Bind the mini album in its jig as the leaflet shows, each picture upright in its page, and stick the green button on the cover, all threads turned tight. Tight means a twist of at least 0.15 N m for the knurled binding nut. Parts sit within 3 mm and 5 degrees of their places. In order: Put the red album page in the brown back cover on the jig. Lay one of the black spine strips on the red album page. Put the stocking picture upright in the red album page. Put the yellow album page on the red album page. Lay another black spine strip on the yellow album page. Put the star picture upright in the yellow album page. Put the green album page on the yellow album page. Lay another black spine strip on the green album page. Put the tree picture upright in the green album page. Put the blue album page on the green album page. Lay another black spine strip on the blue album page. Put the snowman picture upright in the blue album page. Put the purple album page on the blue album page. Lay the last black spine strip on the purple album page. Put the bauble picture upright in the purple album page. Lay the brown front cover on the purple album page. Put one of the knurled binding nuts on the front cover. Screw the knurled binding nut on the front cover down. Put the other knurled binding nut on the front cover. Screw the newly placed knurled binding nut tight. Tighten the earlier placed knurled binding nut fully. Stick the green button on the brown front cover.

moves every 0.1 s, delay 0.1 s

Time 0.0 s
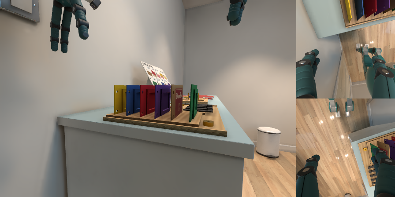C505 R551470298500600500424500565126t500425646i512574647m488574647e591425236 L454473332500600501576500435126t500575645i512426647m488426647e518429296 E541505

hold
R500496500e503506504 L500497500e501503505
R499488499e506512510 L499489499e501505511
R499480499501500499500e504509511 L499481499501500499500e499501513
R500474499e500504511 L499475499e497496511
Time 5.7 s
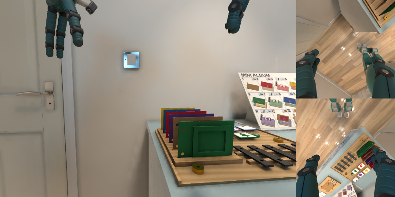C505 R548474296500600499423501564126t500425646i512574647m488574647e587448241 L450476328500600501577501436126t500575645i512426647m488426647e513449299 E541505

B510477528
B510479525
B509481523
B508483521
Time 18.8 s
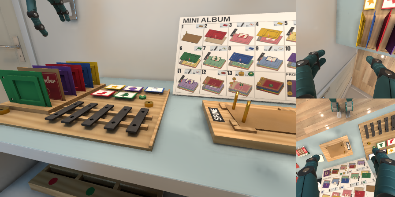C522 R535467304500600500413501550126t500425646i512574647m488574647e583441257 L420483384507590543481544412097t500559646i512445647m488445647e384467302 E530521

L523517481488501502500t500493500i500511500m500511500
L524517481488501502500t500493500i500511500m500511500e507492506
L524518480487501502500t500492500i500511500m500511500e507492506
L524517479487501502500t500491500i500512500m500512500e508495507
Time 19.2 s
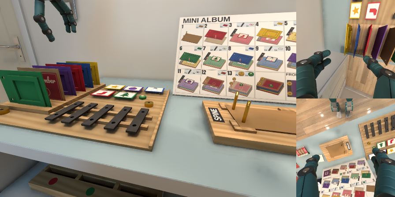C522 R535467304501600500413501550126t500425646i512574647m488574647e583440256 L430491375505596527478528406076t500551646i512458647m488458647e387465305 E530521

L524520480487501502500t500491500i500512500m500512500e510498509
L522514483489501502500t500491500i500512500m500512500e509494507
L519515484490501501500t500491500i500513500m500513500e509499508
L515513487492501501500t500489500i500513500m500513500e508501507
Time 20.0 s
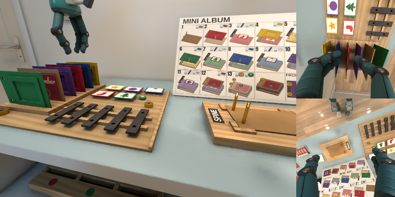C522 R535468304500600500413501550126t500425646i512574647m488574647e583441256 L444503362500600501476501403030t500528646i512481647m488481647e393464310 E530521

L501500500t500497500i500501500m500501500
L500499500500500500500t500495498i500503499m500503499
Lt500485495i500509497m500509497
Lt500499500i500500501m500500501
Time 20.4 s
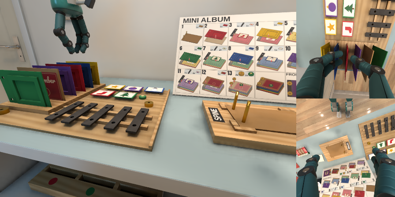C522 R535467304500600500413501550126t500425646i512574647m488574647e583441257 L444502362500600500476500403017t500519645i512485646m488485646e394463311 E530521

Lt500503502i500496501m500496501
Li500493502m500493502
Li500496501m500496501
L500501500
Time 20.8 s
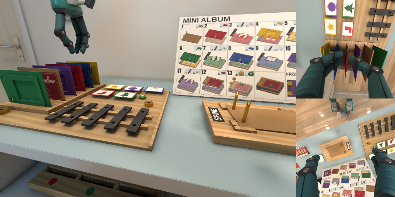C522 R535467304500600500413501550126t500425646i512574647m488574647e583441257 L444502362500600500476500403016t500517645i512484646m488484646e394463311 E530521

L498503500
L496507500
L493513499500501501500
L491518499501501501500
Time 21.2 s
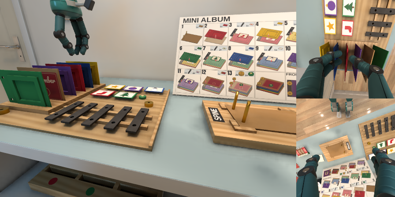C522 R535467304500600500413501550126t500425646i512574647m488574647e583441257 L443505362500600500476500403017t500517645i512483647m488483647e392464310 E530521

L492521500501501500500
L495521500
L498516500
L500510500
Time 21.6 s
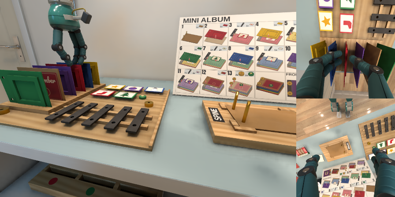C522 R535467304500600500413500550126t500425646i512574647m488574647e584441257 L440514362500600501475501403017t500517645i512483647m488483647e390464307 E530521

L500505500
hold
hold
Rt500504500i500496500m500496500 Lt500497500i500504500m500504500
Rt500505500i500495500m500495500 Lt500496500i500505500m500505500
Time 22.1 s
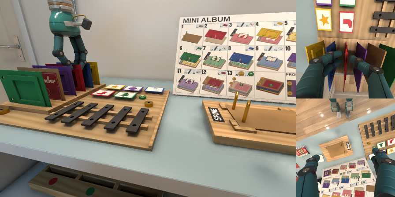C522 R535467304500600500413501550126t500425646i512574647m488574647e584441257 L440515362500600501475501403017t500517645i512483647m488483647e389465307 E530521

Lt500496500i500505500m500505500
Rt500504500i500496500m500496500 Lt500496500i500505500m500505500
Rt500504500i500496500m500496500 Lt500496501i500505500m500505500
Rt500501500i500499500m500499500 Lt500496501i500505500m500505500
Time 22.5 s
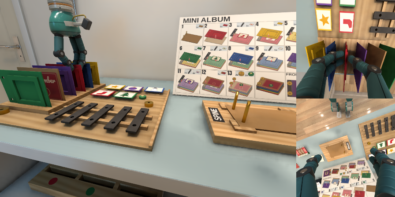C522 R535467304500600500413501550118t500432646i512567647m488567647e583441257 L440515362500600501475501403006t500512645i512489647m488489647e389465307 E530521

Rt500508502i500494501m500494501 Lt500495500i500506500m500506500
Rt500501500i500498500m500498500 Lt500495497i500504498m500504498
Rt500510502i500492502m500492502 Lt500488493i500509495m500509495
Rt500500499i500499500m500499500 Lt500481489i500514492m500514492
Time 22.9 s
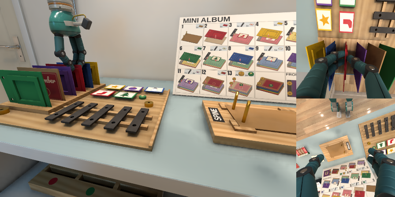C522 R535467304500600500413501550109t500436647i512563647m488563647e583441257 L440515362500600501475501403002t500511646i512492647m488492647e389465307 E530521

Rt500497499i500503499m500503499 L500499500t500480489i500515492m500515492
Rt500494498 L500495500i500515493m500515493
L500488500
R500501500501500501500 L500478500t500485492i500516492m500516492
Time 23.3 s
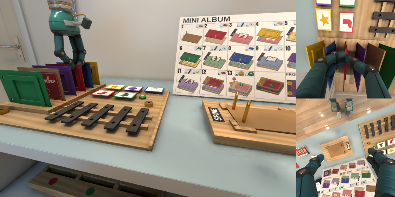C522 R535467304500600500413501550111t500435646i512563647m488563647e583441257 L440515361500600501475501403000t500507643i512493646m488493646e389465307 E530521

R501502501502500503500e507497495 L500468499
R502505501503500506500e514498491 L501458499
R502506501505501508500e519499488 L502452498e510486505
R502509501506501509500e521502487 L510453496497497500500e515483509
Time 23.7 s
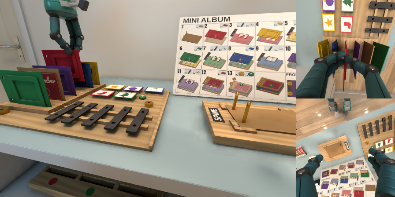C522 R536469305494600503414493550113t500434645i512565647m488565647e589441253 L440498361500600501475501403000t500507643i512493646m488493646e392459309 E530521

R502508502506500510500e521509488 L519457494495493499500e519483514
R502509502506500511500e521514489 L529472492492490497500e523487514
R502510503506501511500 L536486489490487496500e522491514
R502508503507501511500 L539493488489485496500e521492512
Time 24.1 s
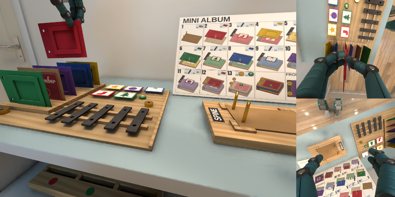C522 R536472306479597513417476549113t500434645i512565647m488565647e598446249 L450483358503600492487493401000t500507643i512493646m488493646e401453315 E530521

R502509502506500511500 L540498488489485496500e520495511
R502507501506500510500 L540498489490486495500e519497510
R502511502506501510500e516526490 L539501489489485495500e518503510
R502509503507501510500 L539501489489485495500t500486493m500517491
